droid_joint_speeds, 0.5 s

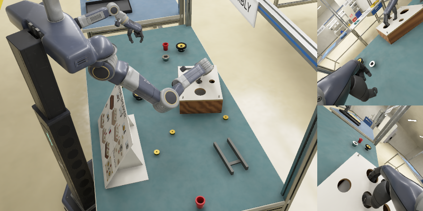R joints 43 54 -67 56 84 -53 -54, 631 -218 915, 12 11 -99, 67 73 16, 45, tips 15 16 124, 23 77 125, 6 76 126, -10 41 63, -22 39 57. L joints 55 59 -73 83 69 -66 -22, 562 230 988, 0 0 -100, -77 64 0, 22, tips 15 -21 124, 15 -72 125, 7 -44 74, -10 -40 66, -22 -40 59. Torso joints 672. Base. Camera -383 -1126 2012, 45 57 -69, 75 -66 -5

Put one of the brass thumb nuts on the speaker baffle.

[0.03, 0.04, 0.01, 0.09, -0.03, -0.05, 0.10, 0.54, 0.000, 0.002, 0.000, 0.000, 0.000, 0.000, 0.000, 0.000, 0.000, 0.000, -0.002, 0.003, -0.001, 0.000, 0.003, 0.00, 0.00, 0.00, 0.00, 0.00, 0.00, 0.00, 0.77, 0.000, 0.000, 0.000, 0.000, 0.000, 0.000, 0.000, 0.000, 0.000, 0.000, 0.000, 0.000, 0.000, 0.000, 0.000, 0.000, 0.000, 0.000, 0.000]
